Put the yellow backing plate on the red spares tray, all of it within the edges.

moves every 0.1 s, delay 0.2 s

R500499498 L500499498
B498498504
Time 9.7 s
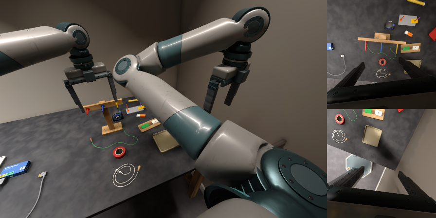C538 R553573340500600500581500559128e477540345 L431582359500600500581500559128e395524282

B494492515
B489485530
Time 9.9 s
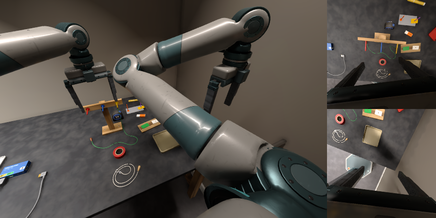C538 R553573339500600500581500559128e477540345 L431582359500600500581500559128e396524282

B484477544
B479471556
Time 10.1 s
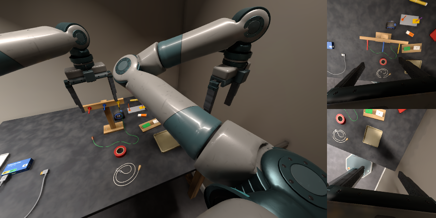C538 R554573339500600500581500559128e478540345 L431582359500600500581500559128e396524282

B476465566
B474462572
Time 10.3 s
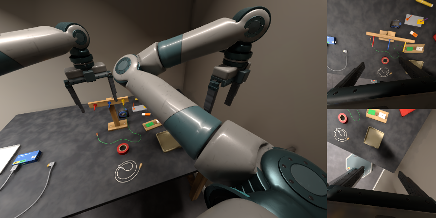C538 R554573339500600500581500559128e478540345 L431582359500600500581500559128e396524282

B473461575
B474461574
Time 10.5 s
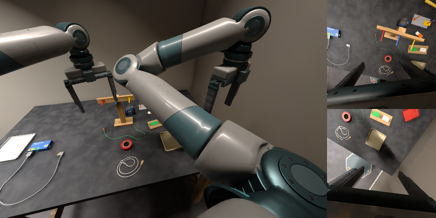C538 R553573339500600500581500559128e477540346 L431582359500600500581500559128e396524282

B475463570
B478468563
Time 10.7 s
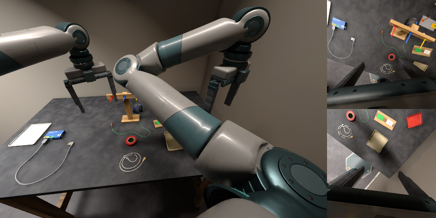C538 R553573340500600500581500559128e477540346 L431582359500600500581500559128e395525283

B481474552
B486480539
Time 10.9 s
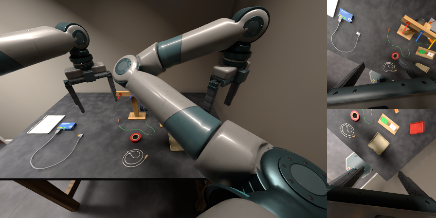C538 R553574340500600500581500559128e477540345 L431582359500600500581500559128e395525282

B491487525
hold
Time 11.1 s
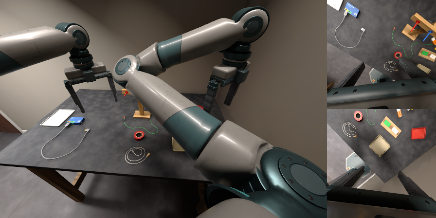C538 R553574340500600500581500559128e476540345 L431582359500600500581500559128e395525282

hold
hold
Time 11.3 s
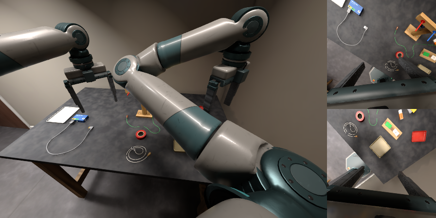C538 R553574340500600500581500559128e476540345 L431582359500600500581500559128e395525282

hold
hold
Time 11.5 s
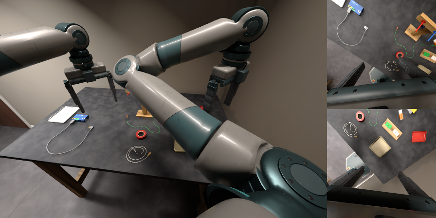C538 R553574340500600500581500559128e477540345 L431582359500600500581500559128e396525282

hold
hold
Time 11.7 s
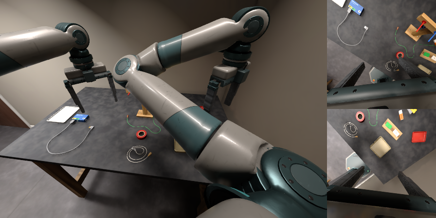C538 R553573339500600500581500559128e477540345 L431582359500600500581500559128e396524282

hold
hold
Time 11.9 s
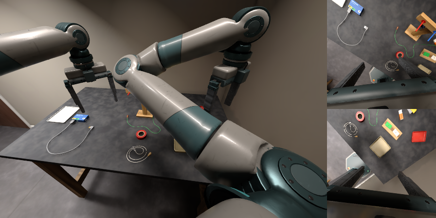C538 R553573339500600500581500559128e477540345 L431582359500600500581500559128e395524282

hold
hold
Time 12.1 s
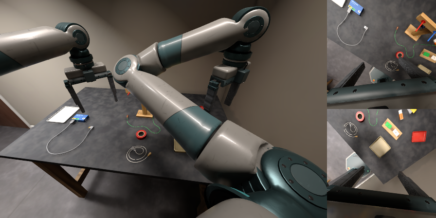C538 R553574339500600500581500559128e477540345 L431582359500600500581500559128e396524282

R506502510500497500460e497495497
R511506524500494500460e497484494
R514511542500490500460e499474492
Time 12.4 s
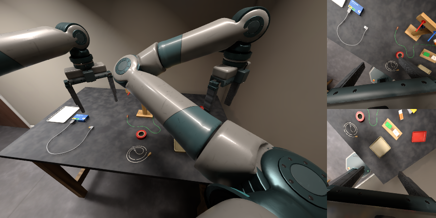C538 R553574340500600500581500559128e477539345 L431582359500600500581500559128e395524282

R514515554501487500460e502476495
R511517563501485500460e504477497
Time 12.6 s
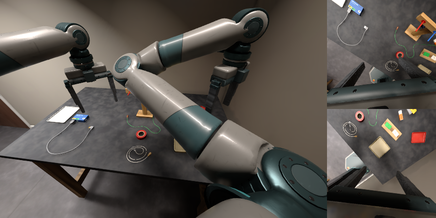C538 R555575344500600499579501562088e477535344 L431582359500600500581500559128e395525282

R507519566501485500487e508490504
R501520568502485500500e508503508
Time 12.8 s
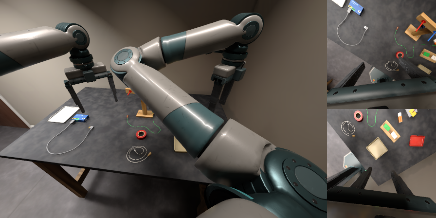C538 R558578353499600499574501568048e478531344 L431582359500600500581500559128e395525282

R497521567502485500500e509514512
R492522566502484499500e508519512
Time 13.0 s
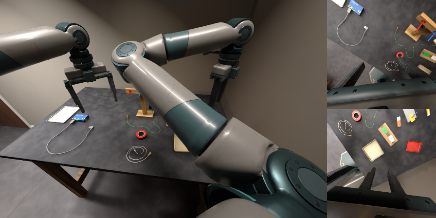C538 R559581365499600498567502574046e480530345 L431582359500600500581500559128e395524282

R489522565502484500500
R485523564502484500500
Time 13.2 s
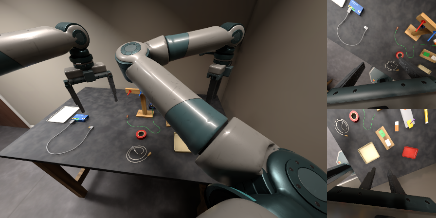C538 R559584376499600498561502579046e482532347 L431582359500600500581500559128e395524282

R482523563502485500500
R479524562502485500500
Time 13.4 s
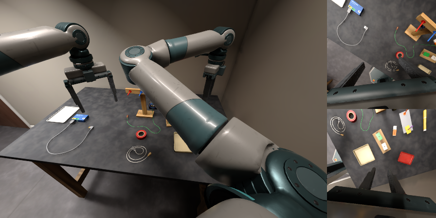C538 R557588387500600499553501585046e484535349 L431582359500600500581500559128e395524282

R477525561502485500500
R474527560502484500500
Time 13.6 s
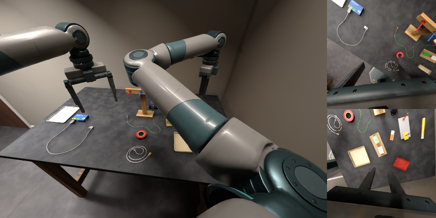C538 R554592397500600499546501589046e485539351 L431582359500600500581500559128e395524282

R472528558501484501500
R470529556501484501500
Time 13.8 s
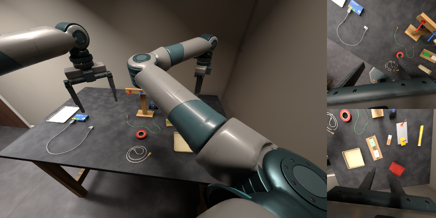C538 R550597408500600499538501593046e487541353 L431582359500600500581500559128e395524282

R469530554501485501500
R467533552502485500500
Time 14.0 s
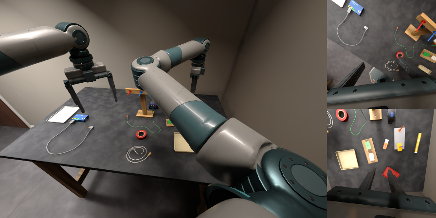C538 R546602418500600499529501596046e490544356 L431582359500600500581500559128e395524282

R466535549502485500500
R466535543502485501500
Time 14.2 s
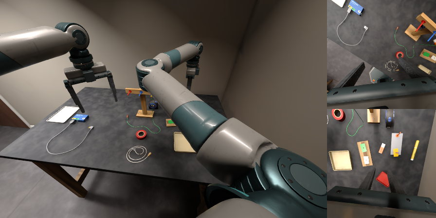C538 R540607427500600498520502598046e494547358 L431582359500600500581500559128e395524282

R468533537502487501500
R474529528502489501500
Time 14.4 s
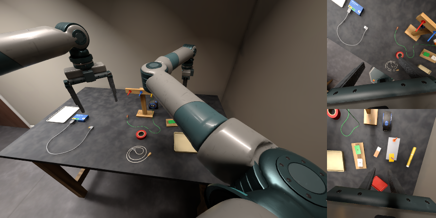C538 R535613435501600499512501599046e497551360 L431582359500600500581500559128e395524282

R480523519502492501500
R487513510
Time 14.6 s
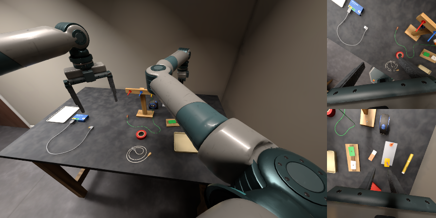C538 R530619441500600499504501600046e501554362 L431582359500600500581500559128e395524282

R494506503501498500500
R498501500501499500500
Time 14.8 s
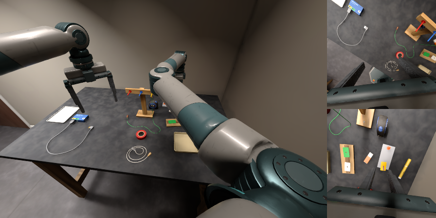C538 R526623444500600499500501600046e502555363 L431582359500600500581500559128e395524281

hold
hold
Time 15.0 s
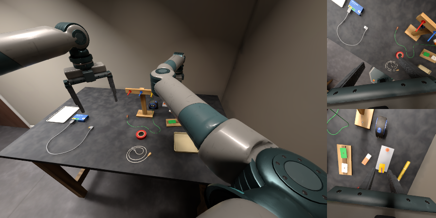C538 R525624445500600500499500600046e502556363 L431582359500600500581500559128e395524282

hold
hold
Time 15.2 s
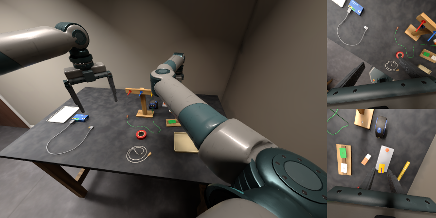C538 R525624445500600500498500600046e502556363 L431582359500600500581500559128e395524282

R500497498
R500496497
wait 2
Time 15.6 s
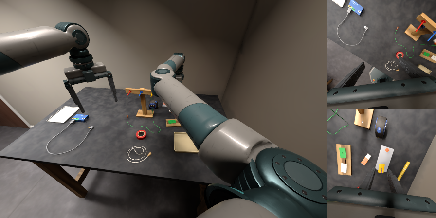C538 R525623445500600500498500600046e502556363 L431582359500600500581500559128e395524282

hold
hold
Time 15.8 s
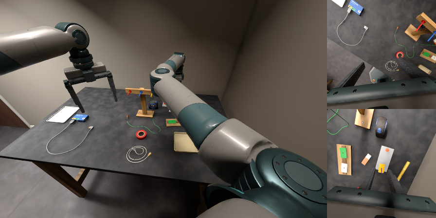C538 R525623445500600500498500600046e502556363 L431582359500600500581500559128e395524282

R505517499
R509536500
R512552500
